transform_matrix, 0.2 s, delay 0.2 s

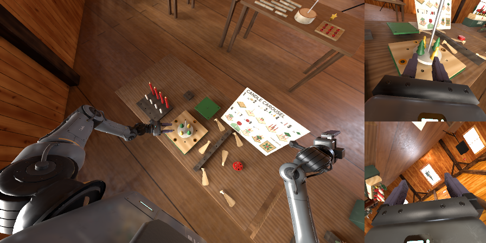R 620 -486 397, 73 -61 -31, 68 56 48, 94. L 405 238 84, 59 -77 -25, -79 -61 1, 38. Base. Head 30 69. Camera 208 28 917, 31 18 -93, 50 -87 0
right matrix: 0.118 0.676 0.727 0.620 0.557 0.561 -0.612 -0.486 -0.822 0.478 -0.310 0.397; gripper: 0.094
left matrix: 0.162 -0.792 0.589 0.405 -0.187 -0.611 -0.769 0.238 0.969 0.015 -0.247 0.084; gripper: 0.038
base: 0.000 0.000 0.000
head: 0.524 1.200

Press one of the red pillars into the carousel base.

right matrix: 0.118 0.676 0.727 0.620 0.557 0.561 -0.613 -0.486 -0.822 0.477 -0.310 0.397
left matrix: 0.331 -0.621 0.710 0.437 -0.251 -0.784 -0.568 0.289 0.910 0.010 -0.415 0.110
